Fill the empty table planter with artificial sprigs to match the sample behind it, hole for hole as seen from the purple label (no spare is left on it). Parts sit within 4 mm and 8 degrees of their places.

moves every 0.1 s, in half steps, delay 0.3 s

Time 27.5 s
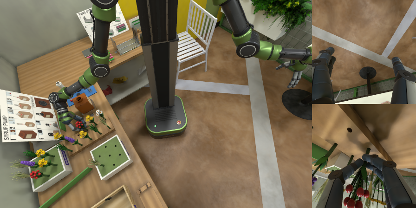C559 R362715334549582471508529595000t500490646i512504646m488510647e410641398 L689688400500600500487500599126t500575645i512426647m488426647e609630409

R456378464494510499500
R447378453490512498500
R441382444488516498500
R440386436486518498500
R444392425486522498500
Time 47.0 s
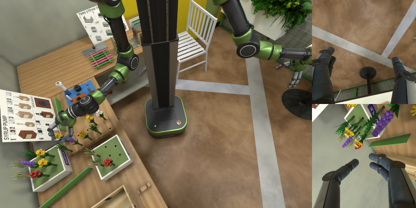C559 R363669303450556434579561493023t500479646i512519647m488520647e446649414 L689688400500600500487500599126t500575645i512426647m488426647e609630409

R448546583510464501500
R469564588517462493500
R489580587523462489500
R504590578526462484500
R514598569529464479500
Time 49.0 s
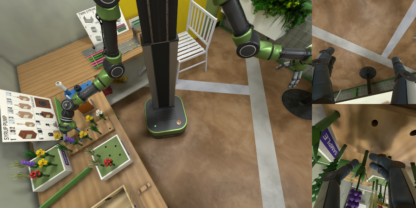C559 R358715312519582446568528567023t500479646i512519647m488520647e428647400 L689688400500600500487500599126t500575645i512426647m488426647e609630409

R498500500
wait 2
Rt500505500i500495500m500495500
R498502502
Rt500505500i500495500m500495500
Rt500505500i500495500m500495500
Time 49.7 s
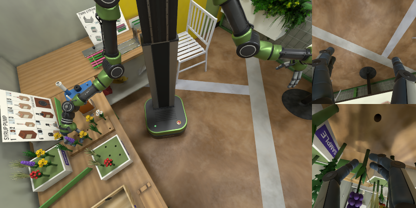C559 R359716310519582446568529567023t500479646i512519647m488520647e427647399 L689688400500600500487500599126t500575645i512426647m488426647e609630409

Rt500505500i500495500m500495500
Rt500505500i500495500m500495500
Rt500505500i500495500m500495500
Rt500505500i500495500m500495500
Rt500500499i500495500m500500499
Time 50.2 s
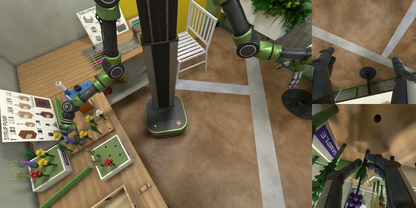C559 R359716310519582446568529567007t500488646i512512647m488512647e427647399 L689688400500600500487500599126t500575645i512426647m488426647e609630409

Rt500503498i500499499m500497498
Rt500504498i500500499m500496498
R498496500i500500499
R498482500m500495499
R500462502
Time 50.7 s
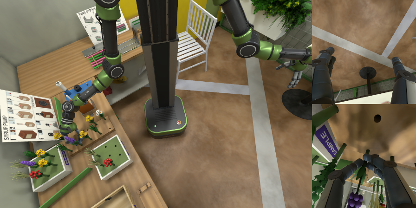C559 R359716310519582446568529567001t500490645i512506646m488511647e427647399 L689688400500600500487500599126t500575645i512426647m488426647e609630409

R499438504
R497418507498500500500
R487398522494504503500
R477386538489510506500
R483384535477516509500
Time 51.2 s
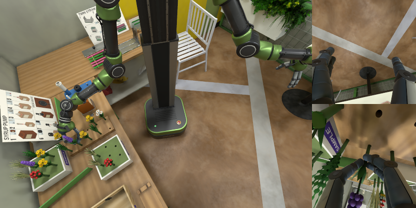C559 R359710310519582446568529567001t500491645i512506646m488511647e428647400 L689688400500600500487500599126t500575645i512426647m488426647e609630409

R499390518470520513500
R523410489462524514500
R537432462457526512500
R545456439457528512500
R548474426461530512500
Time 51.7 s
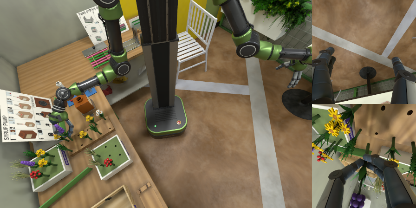C559 R357688314509576435572540557001t500491645i512506646m488511647e436649406 L689688400500600500487500599126t500575645i512426647m488426647e609630409

R549480422467534509500
R552478426471536506500
R553470435476534504500
R555462445482532501500
R558450455489532496500
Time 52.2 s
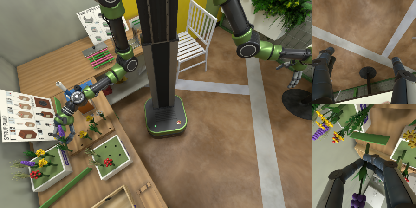C559 R365679301488556418576558529001t500491645i512506646m488511647e446649412 L689688400500600500487500599126t500575645i512426647m488426647e609630409

R569438463493532493500
R582426469496532488500
R596422478502532486500
R607422486505530481500
R617430497511528478500
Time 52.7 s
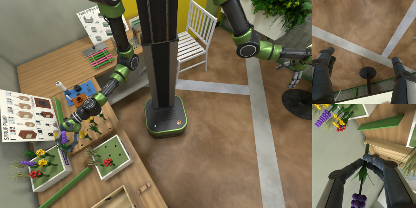C559 R377669290469547417580560504001t500491645i512506646m488511647e446649414 L689688400500600500487500599126t500575645i512426647m488426647e609630409

R625448510514526474500
R629470521520526471500
R620506531524526468500
R598552534528526470500
R569592530528526472500
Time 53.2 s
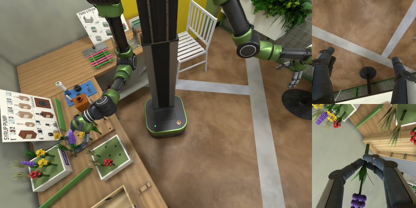C559 R400656288460556427587549490001t500491645i512506646m488511647e445649412 L689688400500600500487500599126t500575645i512426647m488426647e609630409

R540622522526526474500
R516634512521524479500
R500634498518520483500
R491622491514514488500
R485602484509510493500
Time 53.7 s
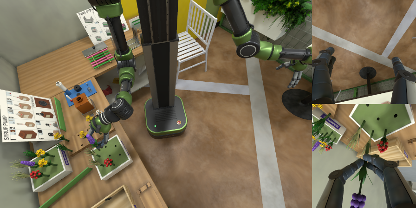C559 R416667294461573444592535482001t500491645i512506646m488511647e446649406 L689688400500600500487500599126t500575645i512426647m488426647e609630409

R486580486505506495500
R488562490
R493544497
R496526501
hold
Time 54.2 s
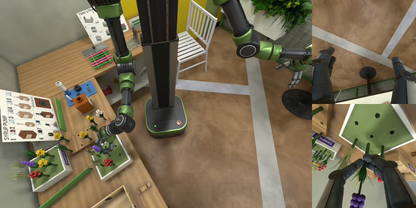C559 R416691292462581455592530475001t500491645i512506646m488511647e446649399 L689688400500600500487500599126t500575645i512426647m488426647e609630409

hold
hold
R498500500500500498500
R498504502497500496500
R496506503495500495500
R497510505495500493500
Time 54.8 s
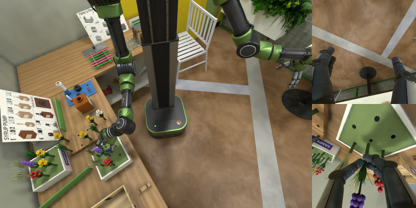C559 R415697292462582456592529475001t500491645i512506646m488511647e446648398 L689688400500600500487500599126t500575645i512426647m488426647e609630409

R497512505495500493500
R497514505495500495500
R496514503
R498514502
R498514502
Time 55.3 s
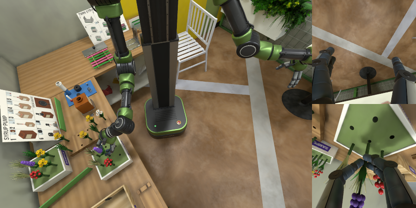C559 R415698292465582454593525474001t500491645i512506646m488511647e446649399 L689688400500600500487500599126t500575645i512426647m488426647e609630409

R498514502
R496514503
R496514503
R496514503
R496514503
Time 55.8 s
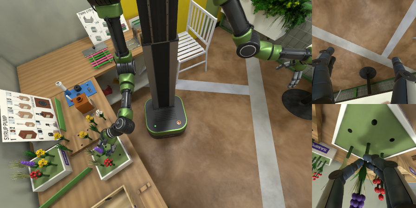C559 R415701292466581453594524474001t500491645i512506646m488511647e446649399 L689688400500600500487500599126t500575645i512426647m488426647e609630409

R498514502
R498514502
R498514500
R498514500
R498514500
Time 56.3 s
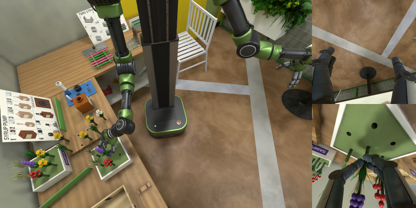C559 R415704292466581453593524474001t500491645i512506646m488511647e446649399 L689688400500600500487500599126t500575645i512426647m488426647e609630409

R498514502
R498514502
hold
hold
hold
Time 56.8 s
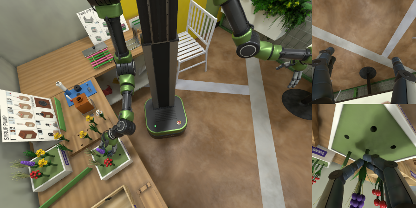C559 R415707292466581453593524474001t500491645i512506646m488511647e446649398 L689688400500600500487500599126t500575645i512426647m488426647e609630409

Rt500501500
Rm500498499
Rt500499500i500501500m500501500
Rt500498500i500502500m500502500
Rt500497500i500504500m500504500
Rt500496500i500505500m500504500
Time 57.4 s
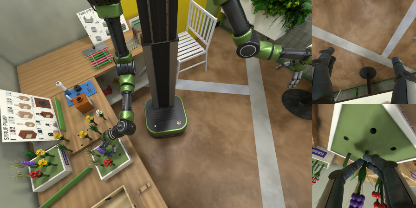C559 R415708292466581453593524474001t500490646i512506646m488511647e446649398 L689688400500600500487500599126t500575645i512426647m488426647e609630409

Rt500491500i500511501m500508500
Rm500506499
Rm500503499
hold
Ri500502500
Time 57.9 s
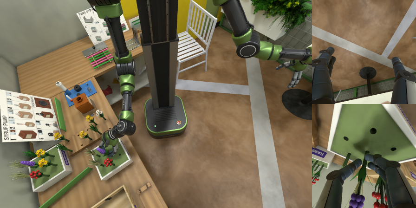C559 R415708292466581453593524474009t500487646i512510646m488515648e446649398 L689688400500600500487500599126t500575645i512426647m488426647e609630409

hold
hold
hold
hold
R508496513
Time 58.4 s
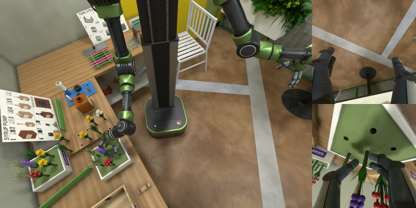C559 R415708292466581453593524474022t500480646i512519647m488519647e446649398 L689688400500600500487500599126t500575645i512426647m488426647e609630409

R518488528
R529478548500504500500
R532472568500508500500
R518470590502520500500
R498476607504532499500
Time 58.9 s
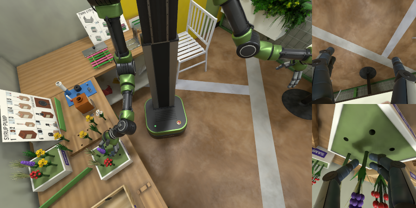C559 R415708293466581453593524474022t500480646i512520647m488519647e446649400 L689688400500600500487500599126t500575645i512426647m488426647e609630409

R476486611504544501500
R461496607506548501500
R448508599507552503500
R439520590507552503500
R426538576505548503500
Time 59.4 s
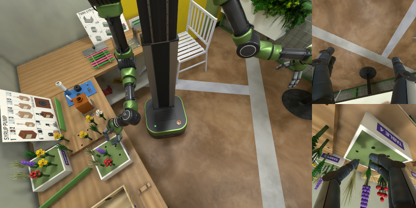C559 R419703308461582458590524464022t500480646i512520647m488519647e445649411 L689688400500600500487500599126t500575645i512426647m488426647e609630409

R417550557504542501500
R416552535502532502500
R421546516502520502500
R434536502
R445526494
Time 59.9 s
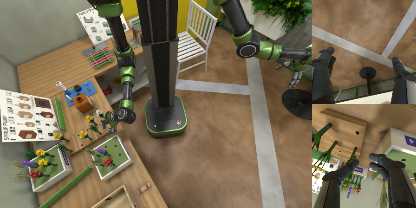C559 R406707328447582478571528435022t500480646i512520647m488519647e445649413 L689688400500600500487500599126t500575645i512426647m488426647e609630409

R456518492500502500500
R467512493
R479506497
hold
hold
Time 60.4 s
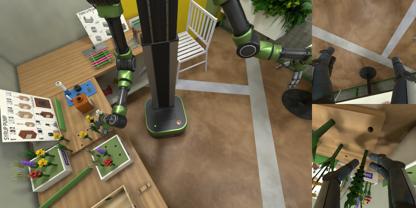C559 R393715329445582484564529429022t500480646i512520647m488519647e445649408 L689688400500600500487500599126t500575645i512426647m488426647e609630409

hold
hold
R498502502t500505500i500495500m500495500
hold
Rt500505500i500495500m500495500
Rt500505500i500495500m500495500
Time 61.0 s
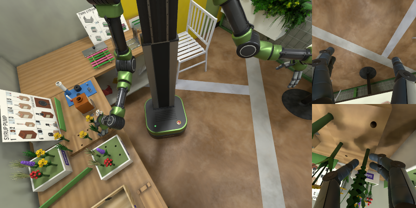C559 R391716328445582484564529429022t500480646i512519647m488519647e444649406 L689688400500600500487500599126t500575645i512426647m488426647e609630409

Rt500505500i500495500m500495500
Rt500505500i500495500m500495500
Rt500505500i500495500m500495500
Rt500501500i500495500m500499500
Ri500495500
